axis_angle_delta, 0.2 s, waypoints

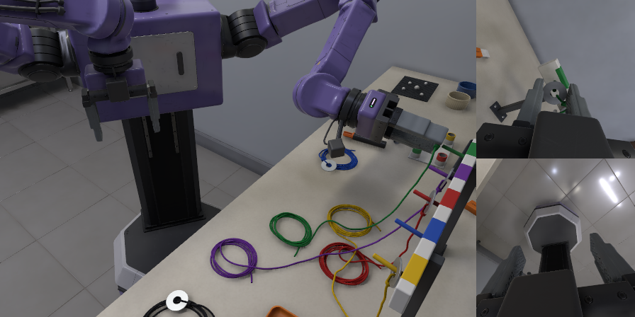R 350 -79 160, 0 0 -100, 0 -100 0, 94. L 589 401 191, 75 65 -12, 46 -38 80, 34. Camera 968 -48 525, -77 23 -60, 29 96 0

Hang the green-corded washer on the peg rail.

left position: 1.1 0.7 -0.2; rotation: 0.33 0.15 -0.93 0.1; gripper: 3.2
